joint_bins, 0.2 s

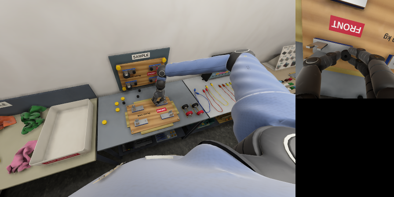R joints 79 45 -105 107 -70 -15 48, 668 -247 61, 1 0 -100, -22 97 0, 16, tips 0 -20 176, 15 18 178, -15 19 178. Torso joints 857. Camera 131 -23 865, 60 -13 -79, -22 -98 0

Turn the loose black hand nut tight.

125 128 133 127 124 126 204 2 128 128 128 128 128 128 128 128 128 128
